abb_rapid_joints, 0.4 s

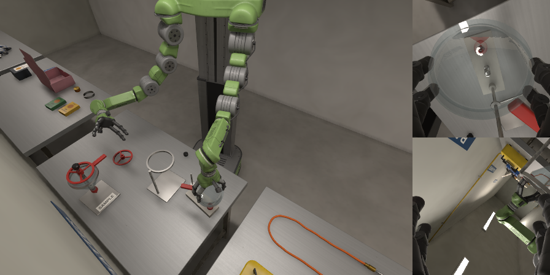R joints 37 19 19 53 -127 113 -77, 616 -291 308, 58 82 0, -62 44 -65, 126, tips 19 -74 147, 18 74 147, -18 74 147, -18 -74 147. L joints 6 41 19 39 139 121 -86, 661 259 188, 1 0 -100, 78 -63 1, 106, tips 20 61 147, 18 -60 147, -18 -60 147, -18 61 147. Torso joints 769. Base. Camera 1113 478 1073, -62 -30 -73, -40 92 -4
T_ROB_R: MoveAbsJ [37.4,18.8,18.6,53.1,-127.1,112.7,-77.0], vmax, fine, tool0;
T_ROB_R: g_MoveTo 126.1;
T_ROB_R: Set_thumb [18.8,-73.7,147.0];
T_ROB_R: Set_index [18.4,74.0,146.9];
T_ROB_R: Set_middle [-18.4,74.1,146.8];
T_ROB_R: Set_ring [-18.4,-73.9,146.8];
T_ROB_L: MoveAbsJ [6.3,40.6,18.9,38.9,139.1,120.6,-86.3], vmax, fine, tool0;
T_ROB_L: g_MoveTo 105.6;
T_ROB_L: Set_thumb [19.8,61.3,147.4];
T_ROB_L: Set_index [18.4,-60.3,146.7];
T_ROB_L: Set_middle [-18.4,-60.4,146.7];
T_ROB_L: Set_ring [-18.4,61.2,146.6];
Set_torso [768.6];
Set_base [0.0,0.0,0.0];

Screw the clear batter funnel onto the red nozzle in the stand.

T_ROB_R: MoveAbsJ [37.5,18.6,18.8,53.3,-127.1,112.8,-77.0], vmax, fine, tool0;
T_ROB_R: Set_thumb [18.8,-73.6,147.0];
T_ROB_R: Set_ring [-18.4,-73.0,146.7];
T_ROB_L: MoveAbsJ [6.4,39.4,21.8,38.9,137.9,123.3,-94.6], vmax, fine, tool0;
T_ROB_L: g_MoveTo 90.7;
T_ROB_L: Set_thumb [18.8,7.7,141.3];
T_ROB_L: Set_index [18.4,16.9,123.8];
T_ROB_L: Set_middle [-15.4,17.6,123.7];
T_ROB_L: Set_ring [-18.4,-16.6,123.5];
Set_base [-0.1,-0.1,0.0];
